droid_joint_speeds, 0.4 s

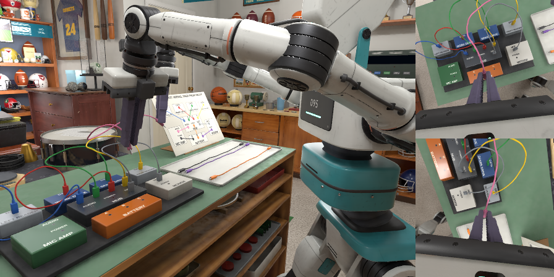R joints 114 19 -96 54 -73 99 8, 594 -157 226, 9 5 -99, 46 -89 0, 9. L joints 115 21 -102 53 -64 82 -15, 636 126 224, 22 -25 -94, -74 -67 1, 9. Torso joints 337. Base. Camera 487 764 380, -5 -97 -23, -100 5 1

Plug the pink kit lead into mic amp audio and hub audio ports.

[0.00, 0.01, 0.00, 0.01, 0.00, 0.00, 0.00, 1.00, 0.00, -0.01, 0.00, 0.00, 0.00, 0.00, 0.01, 1.00, 0.000, 0.031, 0.000, 0.269]
